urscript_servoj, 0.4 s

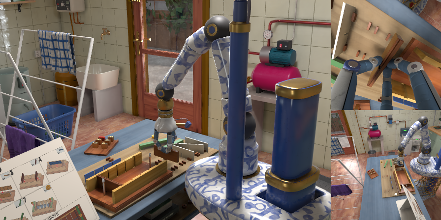R joints 10 14 27 133 -12 35 -74, 369 84 90, 0 -1 -100, -19 98 -1, 6, tips 0 -16 146, 6 6 143, -6 6 143. Torso joints 508. Base. Camera -812 1000 785, 75 -58 -33, -62 -78 -2
servoj([0.1719, 0.2437, 0.4790, 2.3263, -0.2073, 0.6094, -1.2952])
rq_move(244)
set_thumb([0.000, -0.016, 0.146])
set_index([0.006, 0.006, 0.143])
set_middle([-0.006, 0.006, 0.143])
set_torso([0.508])
set_base([0.000, 0.000, 0.0000])

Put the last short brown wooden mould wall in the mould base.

servoj([0.1909, 0.1516, 0.4966, 2.2834, -0.1075, 0.7290, -1.2584])
rq_move(255)
set_thumb([0.000, 0.001, 0.137])
set_index([-0.008, -0.005, 0.132])
set_middle([0.008, -0.004, 0.133])
